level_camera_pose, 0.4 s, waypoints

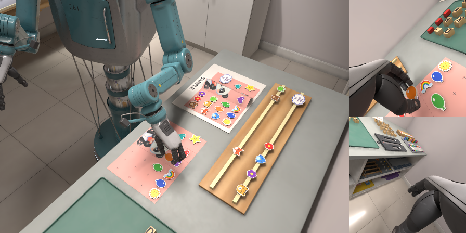R -541 610 666, 0 100 0, -32 0 -95, 96, tips 15 -12 123, 21 106 124, 4 106 125. L -19 718 494, 0 100 0, -76 0 65, 32, tips 15 -22 124, 21 -69 125, 4 -69 125. Base. Camera 781, 0 73 68, 100 0 0
R365652416500600500468500405096t500500500i500500500m500500500 L495679374500600500424500565032t500500500i500500500m500500500 B500500500

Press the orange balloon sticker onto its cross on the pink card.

L479690366500600500424501565017t500495499i500502499m500503499
